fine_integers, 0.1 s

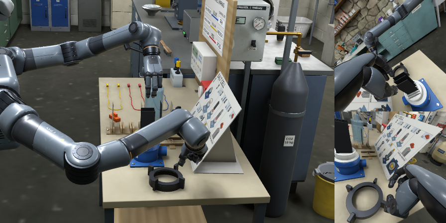R 639 -276 961, -21 30 -93, 82 57 0, 7, tips 17 30 107, 25 62 109, 6 44 75, -13 40 67. L 597 -13 1119, -1 -7 -100, 15 99 -7, 23, tips 17 -27 124, 25 -67 125, 6 -67 124, -13 -40 66. Camera 25 -1535 1744, 36 84 -39, 93 -37 6
63919,-27605,96136,-12951,-24765,-2435,701,1677,2954,10733,2538,6250,10859,560,4360,7474,-1310,4017,6654,59747,-1261,111862,-2300,-31260,1134,2330,1651,-2707,12379,2531,-6671,12453,560,-6701,12448,-1311,-4008,6579

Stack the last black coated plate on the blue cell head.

63954,-27522,96183,-12956,-24768,-2423,695,1675,2897,10736,2535,6256,10856,560,4362,7485,-1332,4022,6571,61712,1737,112148,1232,-31402,948,2397,1665,-2713,12385,2544,-6651,12455,560,-6709,12445,-1316,-4027,6639
